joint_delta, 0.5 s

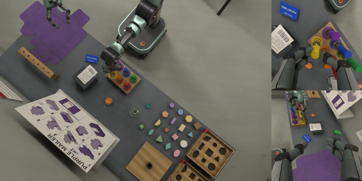R joints 43 -4 86 32 -99 28, 665 -76 332, 37 57 -73, 92 -29 25, 48, tips 0 -33 145, 12 33 146, -12 32 146. L joints 52 3 47 4 -96 -47, 672 253 150, 5 -5 -100, -70 71 -7, 10, tips 0 13 143, 12 -17 146, -12 -11 145. Torso joints 843. Base. Camera 838 569 1303, -13 -10 -99, -62 78 0

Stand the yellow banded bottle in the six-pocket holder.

R500500500500500500501t500500500i500500500m500500500 L494501487505522498490t500479489i500526487m500516493 B500500500
